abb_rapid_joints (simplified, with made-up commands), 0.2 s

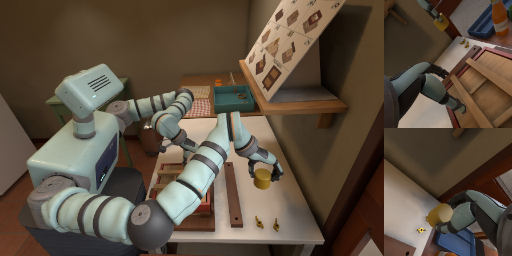R joints 110 46 -62 78 96 -107 95, 687 -105 989, 1 0 -100, 99 -15 1, 43, tips 13 12 104, 18 68 106, 3 67 105. L joints 103 45 -62 126 107 -127 140, 475 22 916, 1 -1 -100, -100 5 -1, 78, tips 13 6 105, 17 -85 106, 3 -85 105. Torso joints 119. Base. Camera 541 -542 1455, -10 83 -55, 99 6 -8
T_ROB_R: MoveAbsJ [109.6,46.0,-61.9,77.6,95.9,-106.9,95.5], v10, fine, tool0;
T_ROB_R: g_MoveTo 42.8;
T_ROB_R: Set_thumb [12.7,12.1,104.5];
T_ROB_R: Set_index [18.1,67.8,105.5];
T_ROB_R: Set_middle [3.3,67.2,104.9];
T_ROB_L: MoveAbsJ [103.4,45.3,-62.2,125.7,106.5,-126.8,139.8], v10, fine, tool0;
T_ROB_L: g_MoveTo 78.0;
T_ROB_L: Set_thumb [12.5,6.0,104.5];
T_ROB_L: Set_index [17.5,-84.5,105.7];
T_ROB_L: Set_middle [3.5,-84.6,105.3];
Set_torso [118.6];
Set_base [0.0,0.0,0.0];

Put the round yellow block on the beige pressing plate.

T_ROB_R: MoveAbsJ [110.8,50.1,-63.3,91.8,102.4,-112.2,106.6], v300, fine, tool0;
T_ROB_R: g_MoveTo 27.8;
T_ROB_R: Set_thumb [13.7,25.3,102.6];
T_ROB_R: Set_index [17.6,57.1,104.4];
T_ROB_R: Set_middle [3.4,63.4,104.2];
T_ROB_L: MoveAbsJ [97.0,49.5,-54.9,121.6,102.5,-124.0,124.8], v300, fine, tool0;
T_ROB_L: g_MoveTo 77.9;
T_ROB_L: Set_thumb [12.6,5.4,104.6];
T_ROB_L: Set_index [17.4,-84.5,105.7];
T_ROB_L: Set_middle [3.6,-85.1,105.2];
Set_torso [117.7];
Set_base [-0.1,0.0,0.0];
